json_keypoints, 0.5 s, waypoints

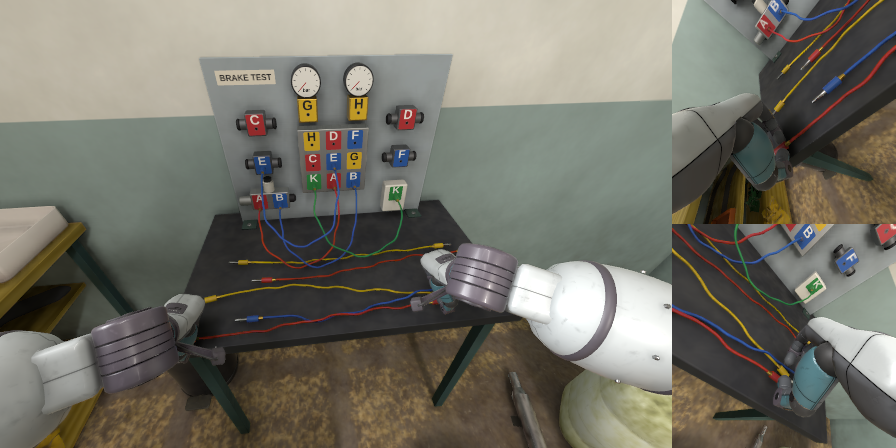R 643 -265 34, 7 -27 -96, 100 5 5, 10, tips 24 36 133, 26 80 135, 9 54 92. L 570 300 2, 3 28 -96, -99 -10 -6, 1, tips 24 -42 133, 27 -73 135, 9 -54 93. Base. Head -3 38. Camera 255 -4 556, 79 -3 -62, -4 -100 0
{"right": {"points": [635.2, -232.2, 148.8, 628.1, -265.8, 32.8, 658.3, -264.2, 34.4], "thumb": [24.2, 36.3, 132.9], "index": [26.0, 79.7, 135.2], "middle": [8.6, 54.4, 92.5]}, "left": {"points": [566.2, 266.4, 117.0, 559.7, 298.6, 1.1, 580.7, 300.7, 2.4], "thumb": [23.9, -41.8, 133.2], "index": [26.8, -72.5, 135.2], "middle": [8.8, -54.3, 92.5]}, "base": [0.0, 0.0, 0.000], "head": [-0.044, 0.665]}

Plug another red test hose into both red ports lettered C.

{"right": {"points": [635.2, -231.9, 148.9, 627.8, -265.6, 32.9, 658.4, -263.9, 34.6], "thumb": [24.3, 36.4, 132.9], "index": [26.0, 79.6, 135.2], "middle": [8.6, 54.6, 92.5]}, "left": {"points": [565.7, 266.4, 115.9, 559.5, 298.7, 0.1, 579.4, 300.6, 1.3], "thumb": [26.0, -52.5, 127.8], "index": [29.0, -62.4, 130.1], "middle": [8.8, -53.6, 85.4]}, "base": [-0.1, 0.0, 0.000]}
